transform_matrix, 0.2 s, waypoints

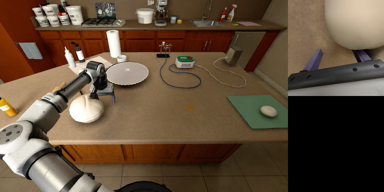R 776 220 962, 6 0 -100, -6 100 0, 79. Base. Head 0 42. Camera 254 0 1476, 74 0 -67, 0 -100 0
matrix: -0.997 -0.059 0.057 0.776 -0.059 0.998 0.001 0.220 -0.057 -0.003 -0.998 0.962; gripper: 0.079
base: 0.000 0.000 0.000
head: 0.000 0.732

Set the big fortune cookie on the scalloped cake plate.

matrix: -0.998 -0.030 0.057 0.778 -0.030 1.000 0.000 0.218 -0.057 -0.002 -0.998 0.962; gripper: 0.080
base: 0.000 0.001 0.000
head: -0.005 0.732
